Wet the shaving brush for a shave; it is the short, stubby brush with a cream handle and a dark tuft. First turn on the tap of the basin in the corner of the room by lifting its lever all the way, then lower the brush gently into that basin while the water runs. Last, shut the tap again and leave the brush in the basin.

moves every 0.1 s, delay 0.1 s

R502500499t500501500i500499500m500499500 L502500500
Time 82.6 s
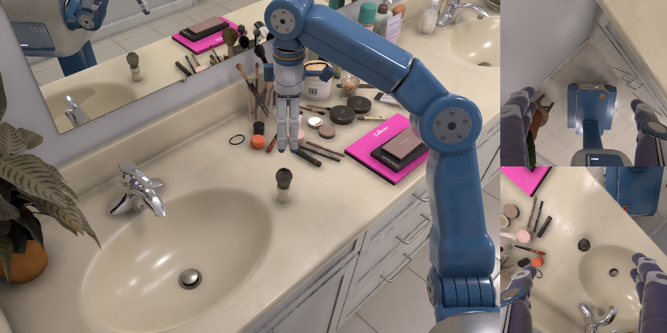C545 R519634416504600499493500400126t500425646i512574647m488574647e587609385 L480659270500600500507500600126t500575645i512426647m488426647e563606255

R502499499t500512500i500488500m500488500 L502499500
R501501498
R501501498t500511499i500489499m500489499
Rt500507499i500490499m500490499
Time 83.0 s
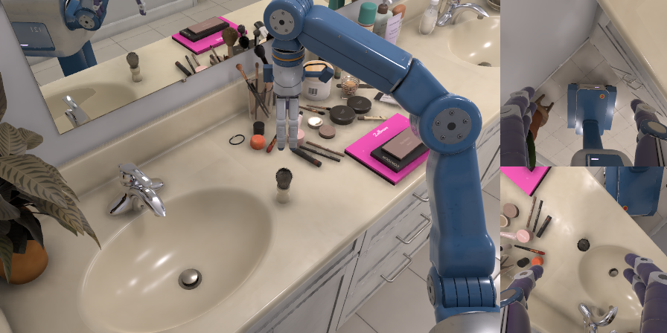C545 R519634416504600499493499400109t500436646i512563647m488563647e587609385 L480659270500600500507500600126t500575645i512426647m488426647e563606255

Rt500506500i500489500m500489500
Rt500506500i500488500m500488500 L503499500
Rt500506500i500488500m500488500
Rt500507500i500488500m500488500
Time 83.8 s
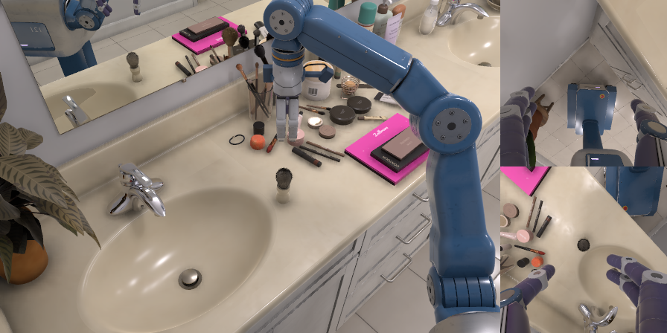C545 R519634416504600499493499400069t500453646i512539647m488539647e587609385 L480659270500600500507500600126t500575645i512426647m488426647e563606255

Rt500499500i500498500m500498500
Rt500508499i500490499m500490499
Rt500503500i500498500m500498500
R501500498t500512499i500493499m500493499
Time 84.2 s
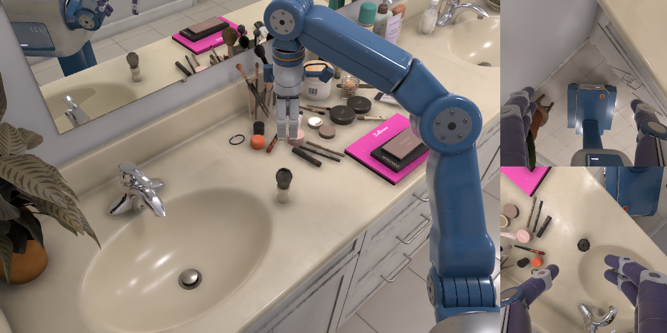C545 R519634416504600499493499400058t500459645i512534646m488534646e587609385 L480659270500600500507500600126t500575645i512426647m488426647e563606255

R496502496500502502500t500501500i500504500m500504500
R488504493500504505500
R481505490500506507500
R474507485499508509500
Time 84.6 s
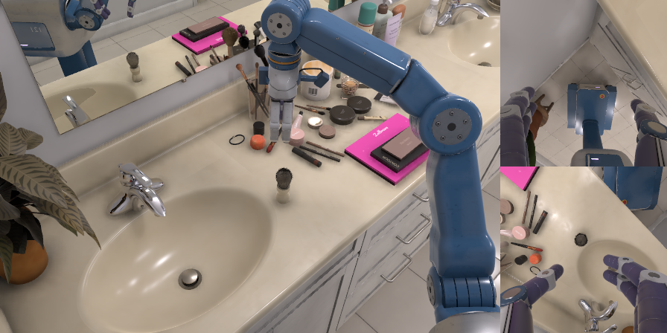C545 R515635414499600499489499401055t500463645i512536646m488536646e587609385 L480659270500600500507500600126t500575645i512426647m488426647e563606255

R468509481498511512500
R462509476497514515500
R457509471494516517500
R454509466491518518500
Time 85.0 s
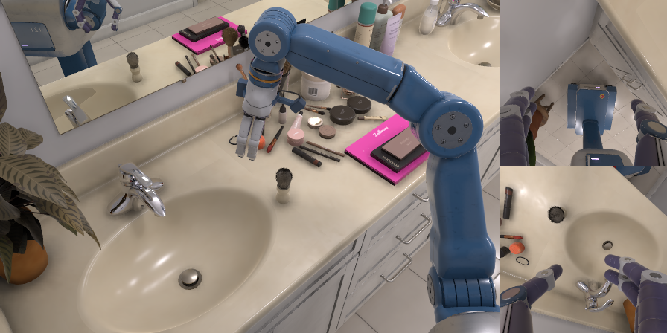C545 R498639405481598498472492404057t500462645i512537646m488537646e586607381 L480659270500600500507500600126t500575645i512426647m488426647e563606255

R451509461487521518500
R451508458483524519500
R451507456478527519500
R454505457474529518500
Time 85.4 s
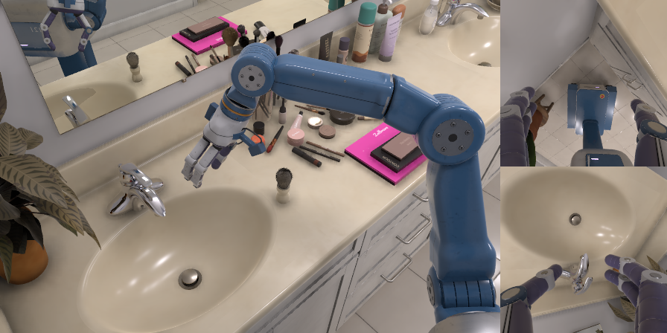C545 R475642388454588490447464423058t500462645i512537646m488537646e584605376 L480659270500600500507500600126t500575645i512426647m488426647e564606255

R457504459471531518500
R460504463468532517500
R465504469465534516500
R470505477463535515500
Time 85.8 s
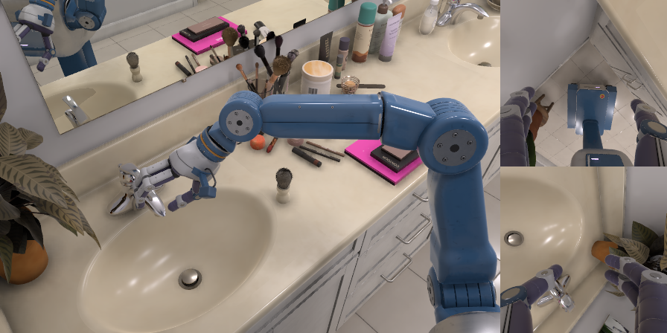C545 R455644371428568483436427478058t500462645i512537646m488537646e582603370 L480659270500600500507500600126t500575645i512426647m488426647e563606255

R477505486463535514500
R483507494462535514500
R489509502462536514500
R496511511465535514500
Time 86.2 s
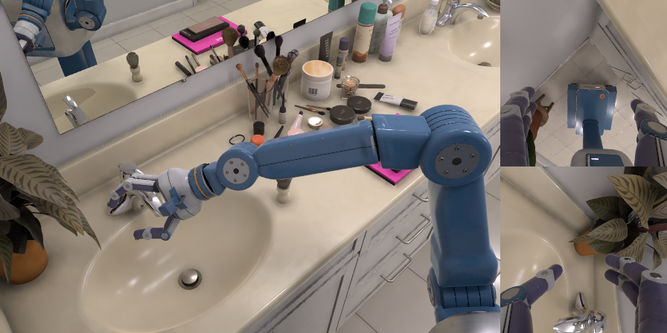C545 R444647366411545496460425552058t500462645i512537646m488537646e580602363 L480659270500600500507500600126t500575645i512426647m488426647e563606255

R504511517468533514500
R510511521471532515500
R515513522475530515500
R519513523479528515500
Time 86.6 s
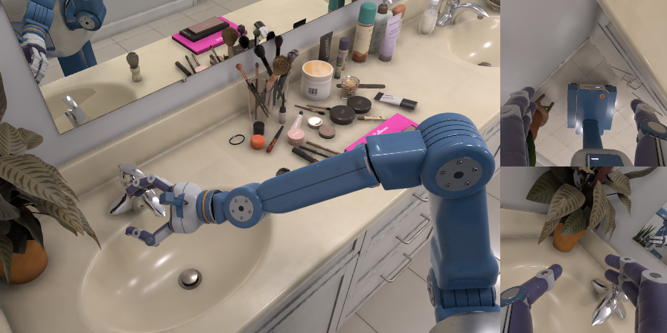C545 R446652374408529524510457590058t500462645i512537646m488537646e578601356 L480659270500600500507500600126t500575645i512426647m488426647e563606255

R522511523482525514500
R523509520486522513500
R523507518489520512500
R521505515492516511500
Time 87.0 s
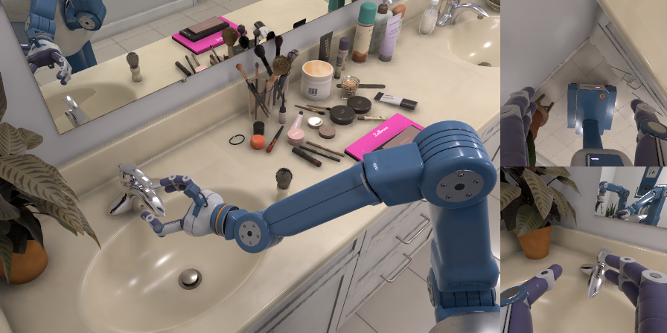C545 R455657385416521550548486587058t500462645i512537646m488537646e576601351 L480659270500600500507500600126t500575645i512426647m488426647e563606255

R518503512494512509500
R513502508496509506500
R508500504498506503500
R504499501
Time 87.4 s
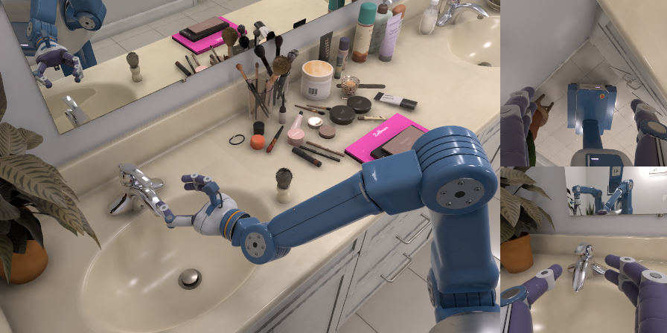C545 R462659390423516562563500578058t500462645i512537646m488537646e576601349 L480659270500600500507500600126t500575645i512426647m488426647e563606255

hold
hold
hold
hold
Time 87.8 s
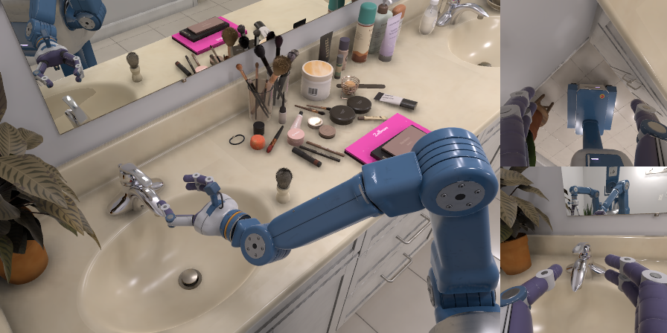C545 R462659390424516563564500577058t500462645i512537646m488537646e575601348 L480659270500600500507500600126t500575645i512426647m488426647e563606255

hold
hold
R501498501
hold
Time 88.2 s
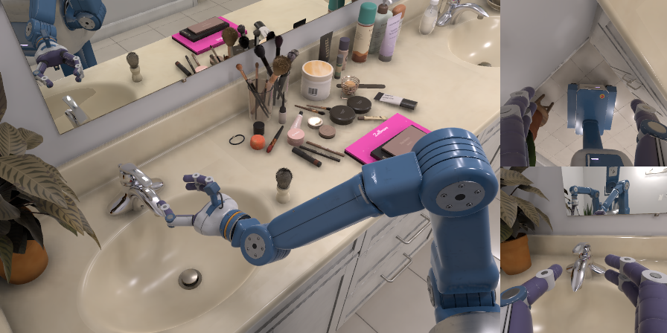C545 R462659390424516563564500577058t500462645i512537646m488537646e575601348 L480659270500600500507500600126t500575645i512426647m488426647e563606255

hold
hold
R500505506499500498500
R498510512497500497500
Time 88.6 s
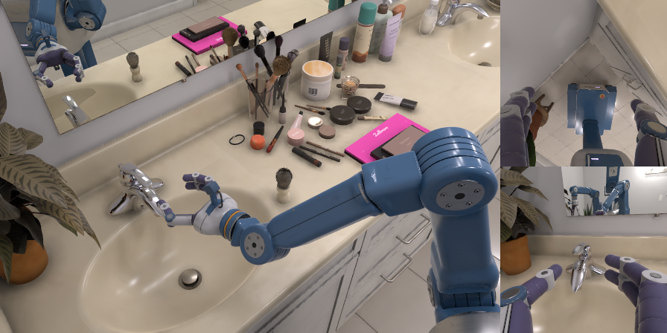C545 R462659390424516563564500577058t500462645i512537646m488537646e575601348 L480659270500600500507500600126t500575645i512426647m488426647e563606255

R495513518497500497500
R492514522498500497500
R488512522500500500500
R486508522502500503500
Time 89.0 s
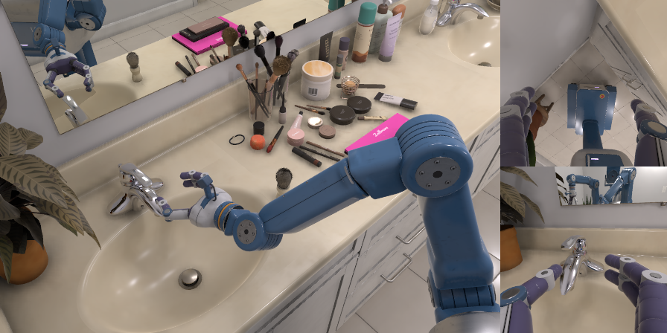C545 R458666398425522562564500577058t500462645i512537646m488537646e572603359 L480659270500600500507500600126t500575645i512426647m488426647e564606255

R485501521502500503500
R485494520501500502500
R489485516501500501500
R493477511
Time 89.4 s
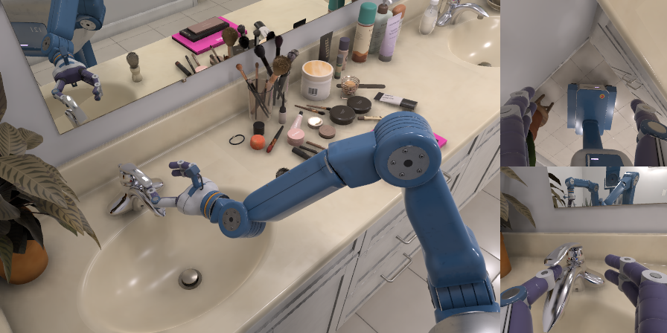C545 R450665408424518563564500577058t500462645i512537646m488537646e566609368 L480659270500600500507500600126t500575645i512426647m488426647e564606255

R494474510
R493477511
R495483509
R497488506
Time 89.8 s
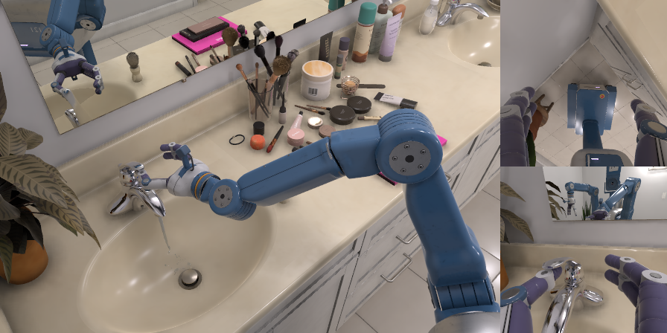C545 R447656412424518563564499577058t500462645i512537646m488537646e568609370 L480659270500600500507500600126t500575645i512426647m488426647e564606255

R500492503
hold
hold
R501496502t500501501
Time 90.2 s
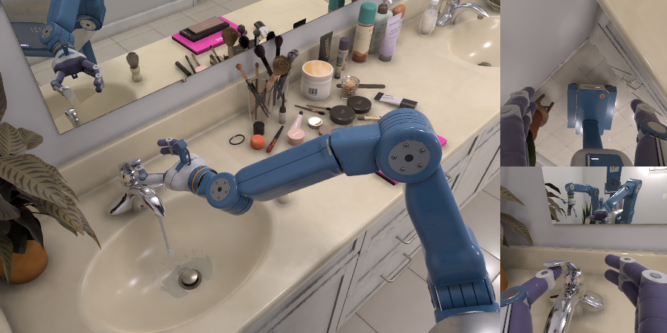C545 R446655413424518562563499577058t500462645i512537646m488537646e568609371 L480659270500600500507500600126t500575645i512426647m488426647e563606255

R501495503
R501495503
hold
hold
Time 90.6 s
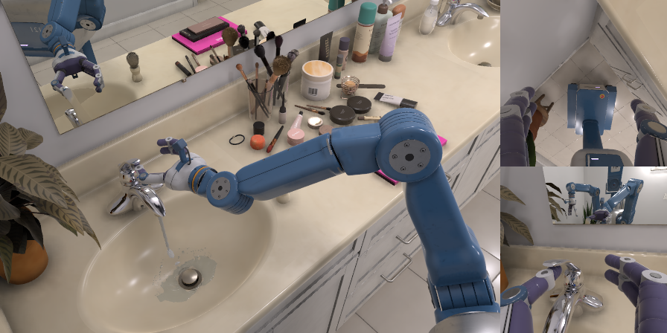C545 R446655413424518562563499578059t500461646i512537646m488537646e568609371 L480659270500600500507500600126t500575645i512426647m488426647e563606255

R508496494
R516497485498502501500t500502500
R528502480497502499500
R536507480497504497500t500500499
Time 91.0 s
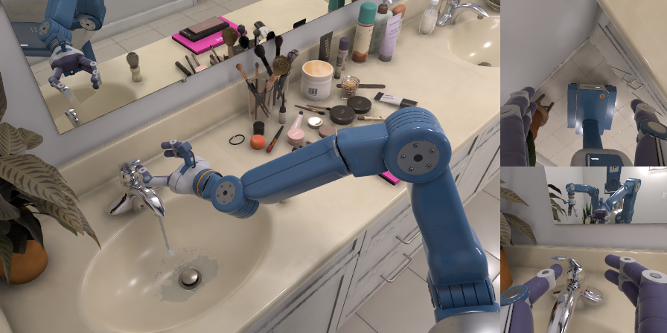C545 R450654409424519562564500577057t500462646i512537646m488537646e570607369 L480659270500600500507500600126t500575645i512426647m488426647e563606255

R537512488497510496500
R534515496496516496500
R528515499497518497500
R524513500497519497500
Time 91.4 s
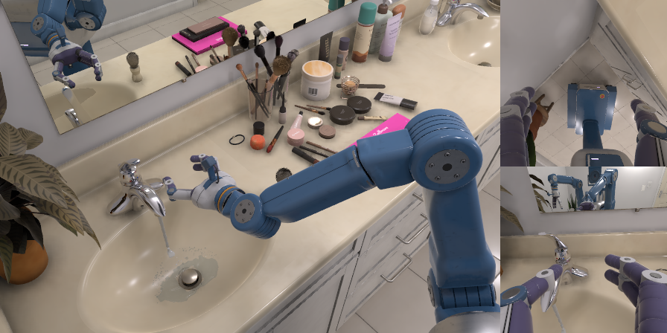C545 R465659404436525573575500566057t500462645i512537646m488537646e576603361 L480659270500600500507500600126t500575645i512426647m488426647e563606255

R525513499497520498500
R526512498497520498500
R528512497497519498500
R529511497497519499500
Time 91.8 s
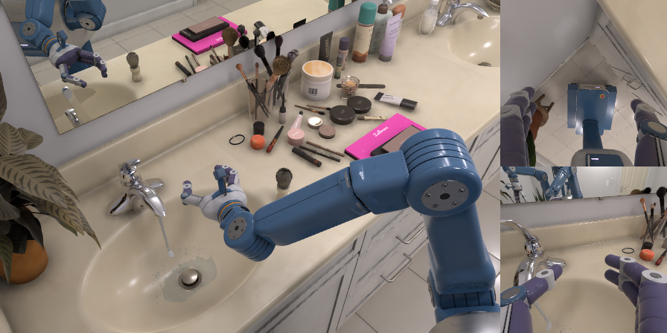C545 R476665404460530587591500542057t500462645i512537646m488537646e571603349 L480659270500600500507500600126t500575645i512426647m488426647e563606255

R530510497496520500500
R529510496496520500500
R529510495496519499500
R529510495496519499500
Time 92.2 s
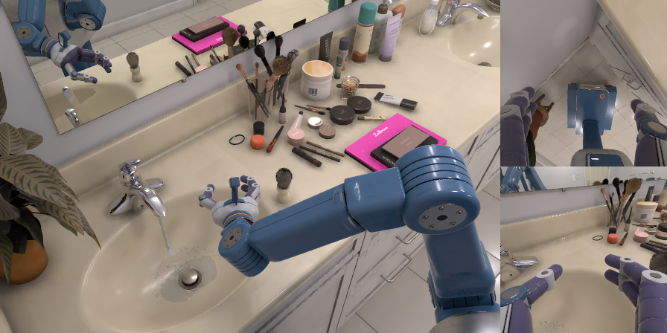C545 R489670403486535593599502514057t500462645i512537646m488537646e568604342 L480659270500600500507500600126t500575645i512426647m488426647e564606255

R528508495496519500500
R528508494496519500500
R528508494496519500500
R528507493496519500500
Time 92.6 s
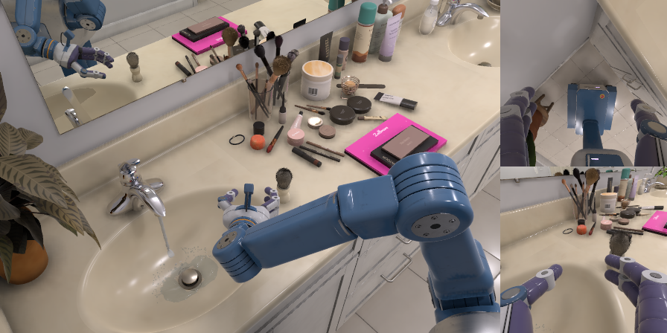C545 R501674400512541591599502486057t500462645i512537646m488537646e566605340 L480659270500600500507500600126t500575645i512426647m488426647e563606255

R525505494496517500500
R521504495497514500500
R513502497498508500500
hold
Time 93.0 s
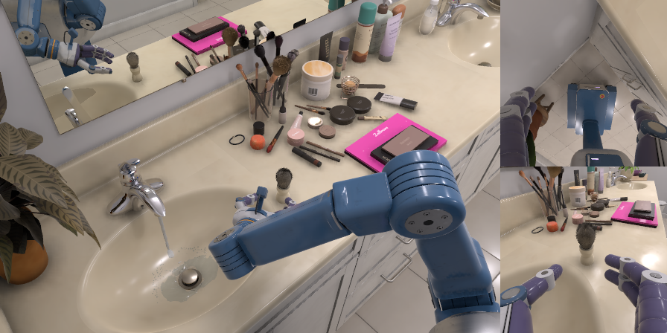C545 R511677398532545583593500464057t500462645i512537646m488537646e564606342 L480659270500600500507500600126t500575645i512426647m488426647e563606255

hold
hold
hold
hold
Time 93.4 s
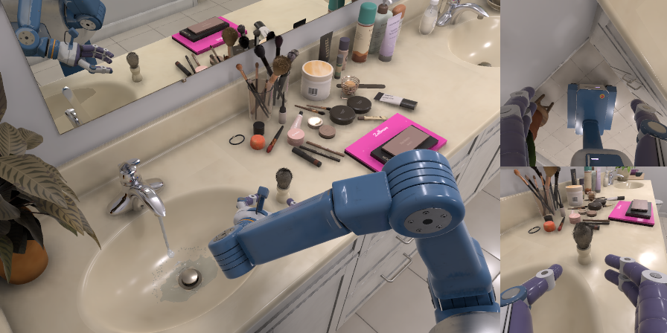C545 R511677397533545583593500463057t500462645i512537646m488537646e564606342 L480659270500600500507500600126t500575645i512426647m488426647e563606255

R505503508497500501500
R508508517494500502500
R511512525492500503500
R512514528491500504500t500504500i500496500m500496500
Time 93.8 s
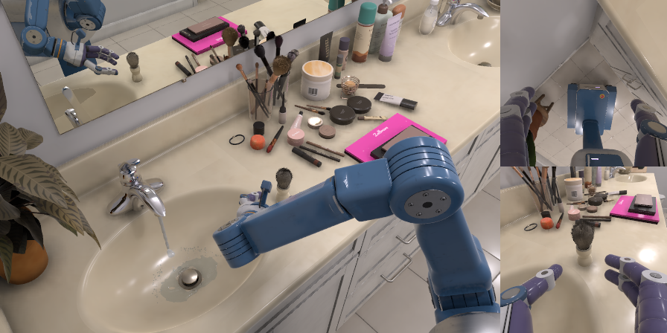C545 R513680402532551580593500463057t500462645i512537646m488537646e566605348 L480659270500600500507500600126t500575645i512426647m488426647e563606255

R512513526491500504500i500497500m500497500
R511511522493500503500t500504500i500496500m500496500
R509508518495500502500t500504500i500495500m500495500
R506505513496500501500i500498500m500498500
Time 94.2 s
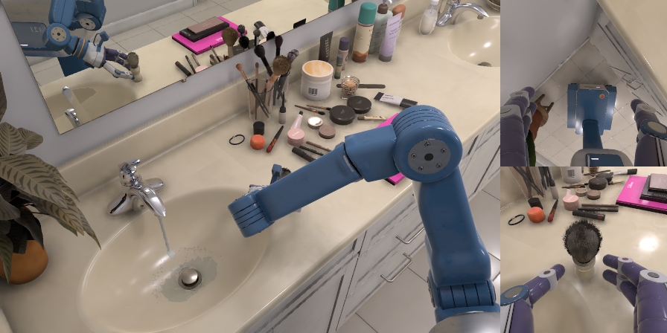C545 R517686413529562573593500463050t500466645i512534646m488534646e573606368 L480659270500600500507500600126t500575645i512426647m488426647e563606255

R504502506t500509498i500493499m500493499
R503500501t500503500i500498500m500498500
Rt500507498i500494499m500494499
Rt500503501i500496501m500496501
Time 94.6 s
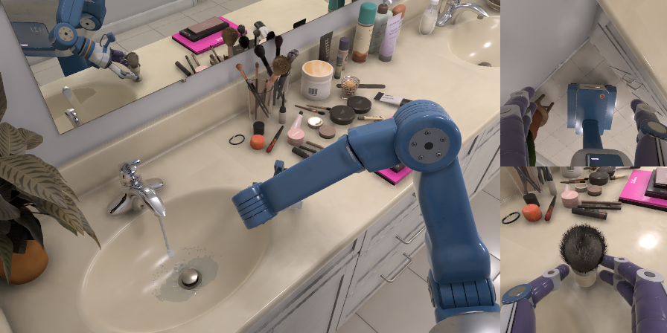C545 R518687415528564571593500463040t500472645i512529646m488529646e575607375 L480659270500600500507500600126t500575645i512426647m488426647e563606255

R502499501t500510501i500489501m500489501
Rt500500502i500500501m500500501
Rt500503499i500497499m500497499
Rt500508496i500495497m500493497
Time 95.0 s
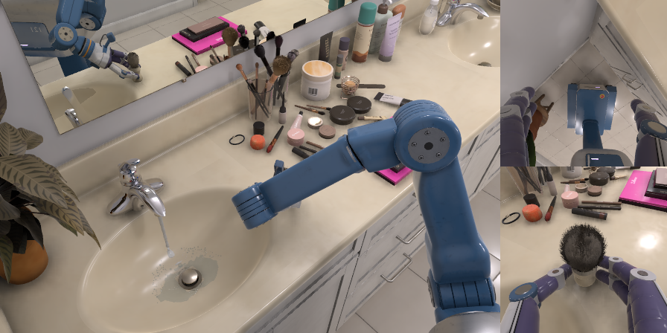C545 R518687415528564571593500463030t500476646i512524647m488525647e575607375 L480659270500600500507500600126t500575645i512426647m488426647e563606255

Rt500515494i500489496m500488496
Rt500513495
Rt500514496i500490498m500488497
Rt500513496
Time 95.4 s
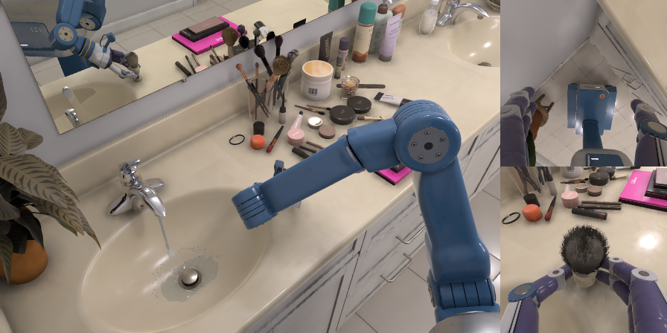C545 R518687415528564571593500463027t500479644i512522645m488523646e575607375 L480659270500600500507500600126t500575645i512426647m488426647e563606255

hold
Ri500490497
hold
hold
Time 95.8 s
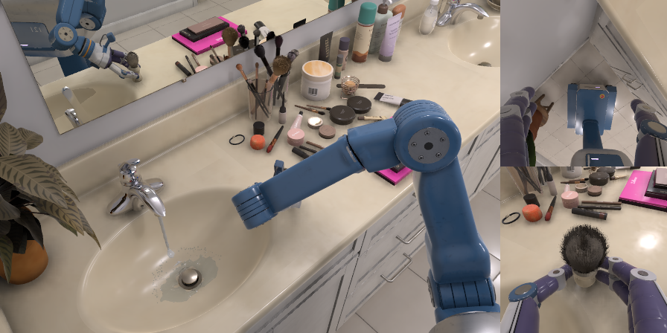C545 R518687415528564571593500463026t500479644i512522646m488523646e575607375 L480659270500600500507500600126t500575645i512426647m488426647e563606255

R500491499500499500500
R496483498501498500500
R486480495502494500500
R476481492503490500500
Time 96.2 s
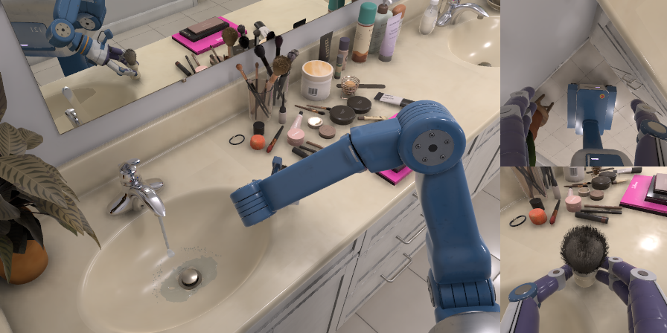C545 R516683415526564573594500466026t500479644i512522646m488523646e576606372 L480659270500600500507500600126t500575645i512426647m488426647e563606255

R468487488504486499500
R461493486505484499500
R456499486504485499500
R456506486502487500500
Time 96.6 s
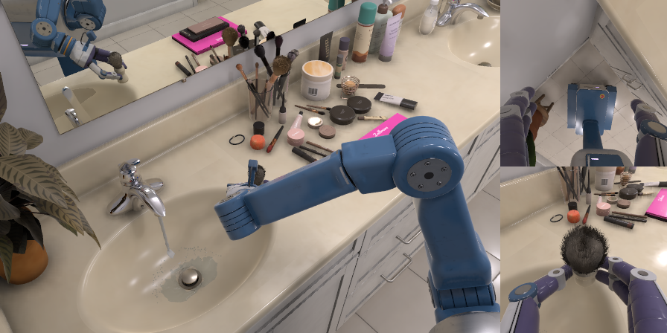C545 R500678409512558580599500486026t500479644i512522646m488523646e570605359 L480659270500600500507500600126t500575645i512426647m488426647e564606255

R459519487501489500500
R463530489500492501500
R466536491500494501500
R467537491500494501500
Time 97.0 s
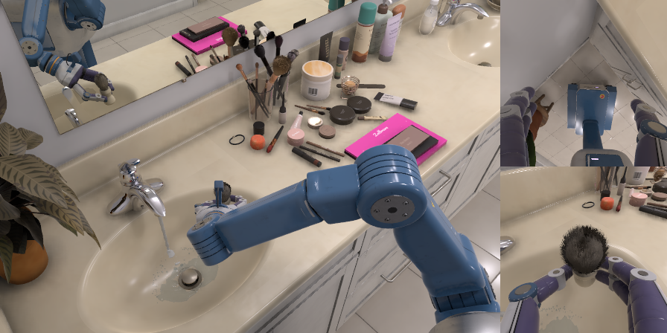C545 R481688404501557582600500499026t500479644i512522646m488523646e556611351 L480659270500600500507500600126t500575645i512426647m488426647e564606255

R464533489500493501500
R462526488500493501500
R463520489500493501500
R465515490500493501500
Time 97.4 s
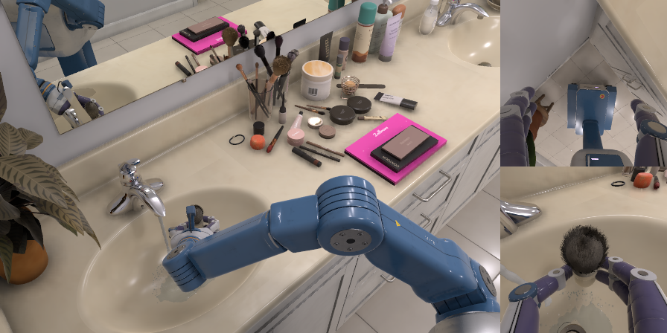C545 R464701400493556582600499508026t500479644i512522646m488523646e542623346 L480659270500600500507500600126t500575645i512426647m488426647e564606255

R470510491500494501500
R477506493500495500500
R483504495t500514495i500489497m500487497
R489502496500497501500
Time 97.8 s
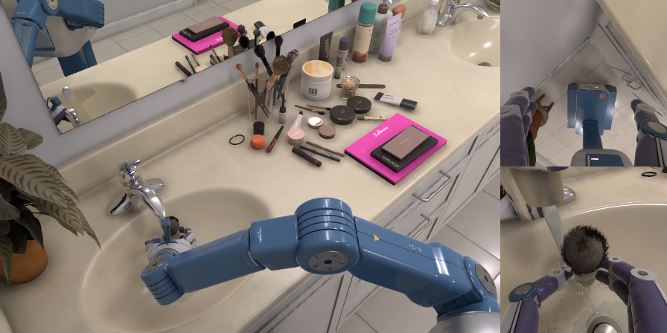C545 R451705396487556582599499516026t500479644i512522646m488523646e534632344 L480659270500600500507500600126t500575645i512426647m488426647e564606255

R495500498
hold
hold
hold
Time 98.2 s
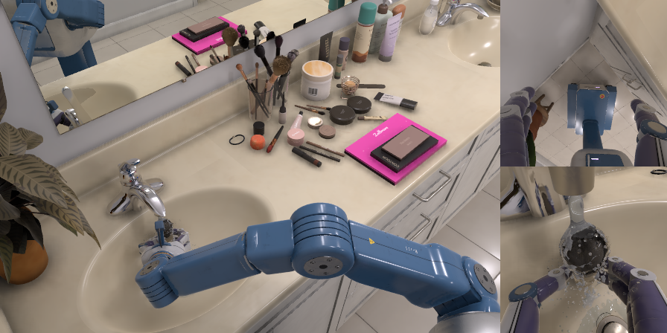C545 R448706395485556581598500518026t500479644i512521646m488523647e533635344 L480659270500600500507500600126t500575645i512426647m488426647e564606255

hold
hold
R509499497500502500500
R517500494500505499500
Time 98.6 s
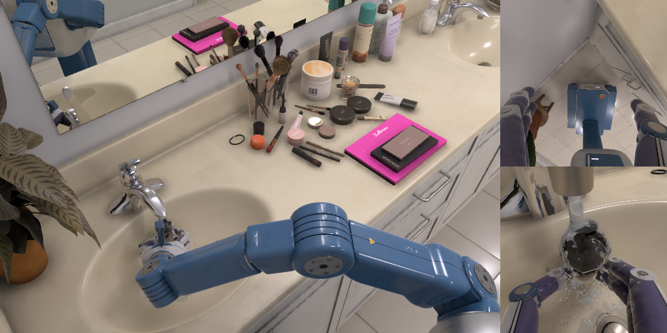C545 R448706395485556581598500518026t500479644i512521646m488523647e533635344 L480659270500600500507500600126t500575645i512426647m488426647e564606255

R523502492499507498500
R526505492499509498500
R526507492499511498500
R526509492498511498500
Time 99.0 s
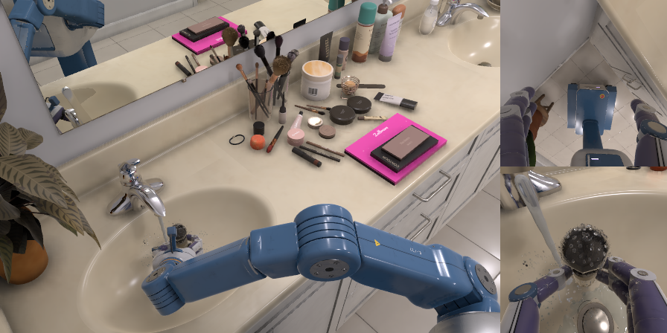C545 R458708392497557582600497506026t500479644i512521646m488523647e534633341 L480659270500600500507500600126t500575645i512426647m488426647e563606255

R524511494498511499500
R521512495498510499500
R516512496498508499500
R511509497499506500500
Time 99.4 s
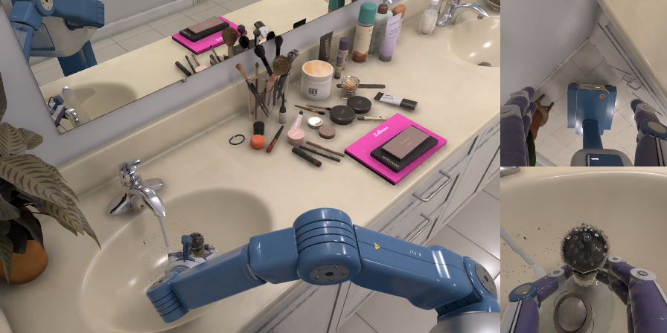C545 R467713389510560580599496491026t500479644i512521646m488523647e534634340 L480659270500600500507500600126t500575645i512426647m488426647e563606255

R506507499
R503506500500501500500
R502505500
R502503500
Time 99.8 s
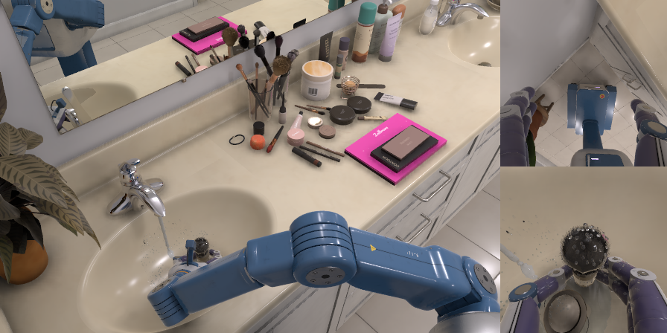C545 R469717389514560579599495486026t500479644i512521646m488523647e532636340 L480659270500600500507500600126t500575645i512426647m488426647e564606255

hold
Rt500511496i500491497m500490497
R501501500t500504499i500497499m500497499
Rt500499500i500501500m500501500
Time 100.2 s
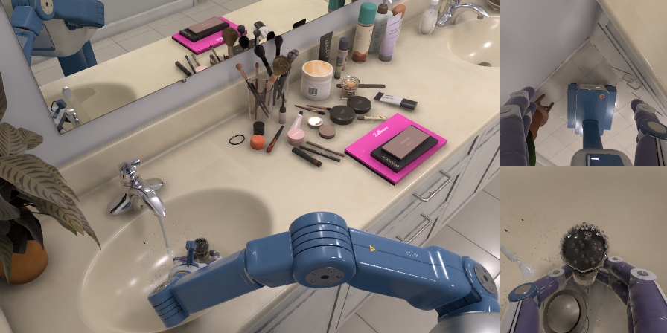C545 R469718389514560579599495487026t500479644i512521646m488523647e532636340 L480659270500600500507500600126t500575645i512426647m488426647e564606255

Rt500497500i500503500m500503500
hold
R502500500
Rt500494500i500506500m500505500
